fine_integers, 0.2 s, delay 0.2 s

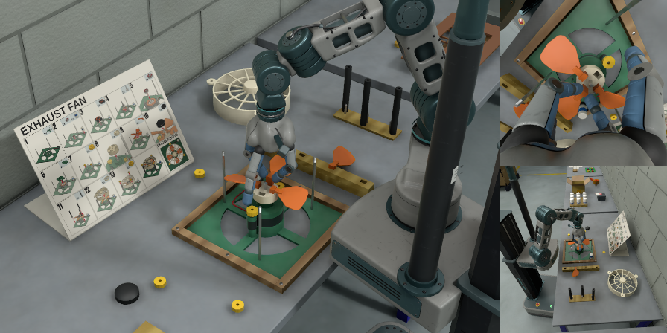R 354 168 937, 0 -1 -100, 95 30 0, 11, tips 0 -15 156, 98 0 155, 0 15 157, -97 0 155. Base. Camera -609 1089 2024, 58 -52 -63, -67 -74 0
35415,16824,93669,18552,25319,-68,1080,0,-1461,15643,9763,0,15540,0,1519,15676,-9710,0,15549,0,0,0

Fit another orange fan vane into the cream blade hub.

35376,16842,93490,18550,25316,-52,0,0,-888,15382,9723,0,15559,0,592,15178,-9674,0,15565,-4,0,-1
